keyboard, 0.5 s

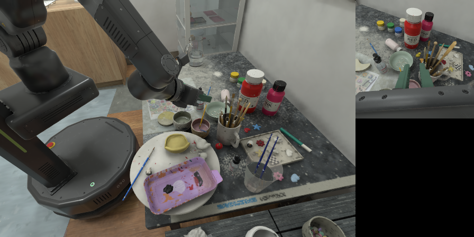R 65 361 453, 72 57 39, 58 -18 -80, 20. Camera 548, -5 71 71, 100 7 0

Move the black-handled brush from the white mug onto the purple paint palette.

> d28 r1 s10 e1
